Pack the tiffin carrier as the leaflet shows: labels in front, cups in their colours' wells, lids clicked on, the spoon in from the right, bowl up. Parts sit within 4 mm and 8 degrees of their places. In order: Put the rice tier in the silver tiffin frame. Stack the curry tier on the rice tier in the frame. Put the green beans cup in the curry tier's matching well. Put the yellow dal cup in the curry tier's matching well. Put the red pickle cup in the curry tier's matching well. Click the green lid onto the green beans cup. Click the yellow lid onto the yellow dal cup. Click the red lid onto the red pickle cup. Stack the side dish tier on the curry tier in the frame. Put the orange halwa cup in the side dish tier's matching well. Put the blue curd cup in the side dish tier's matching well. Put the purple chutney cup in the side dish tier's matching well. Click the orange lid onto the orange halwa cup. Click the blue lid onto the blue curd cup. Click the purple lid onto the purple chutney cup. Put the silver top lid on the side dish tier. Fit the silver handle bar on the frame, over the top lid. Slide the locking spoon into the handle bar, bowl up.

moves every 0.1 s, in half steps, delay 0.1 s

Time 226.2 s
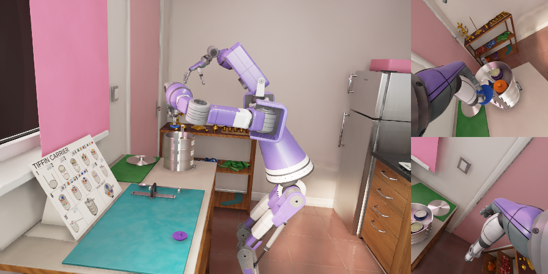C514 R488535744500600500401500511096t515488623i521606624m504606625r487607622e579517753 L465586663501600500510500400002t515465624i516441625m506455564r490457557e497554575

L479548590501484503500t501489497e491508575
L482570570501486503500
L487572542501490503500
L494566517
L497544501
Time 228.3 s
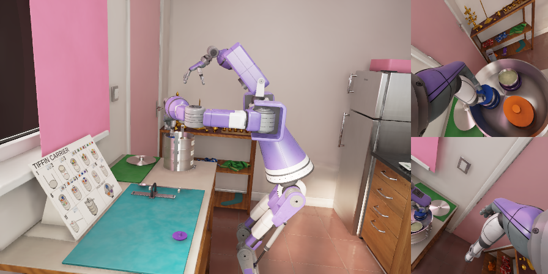C514 R488535744500600500401500511096t515488623i521606624m504606625r487607622e579517753 L460608685503600500524499403003t515465624i516440625m507455566r490459559e494563595

L500510500
L500510500
L500510500
L500512500t501494498i501505498
L500516500t501492498i501506498r500499499
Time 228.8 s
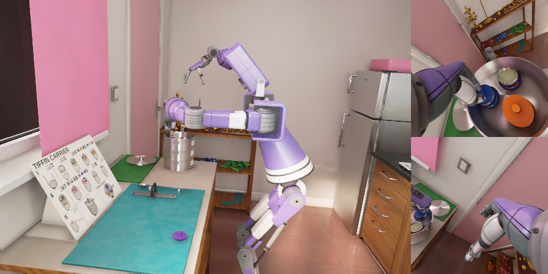C514 R488535744500600500401500511096t515488623i521606624m504606625r487607622e579517753 L459610685503600500524499403002t515465624i516441625m507455566r490459559e494564595

L500520500t501491497i501507498m500500499r500499498
L500520500t501490497i501508498m500500498
Lt501489497i501509498r500499498
L497502501500500500500i502510497m500500498
L498502499
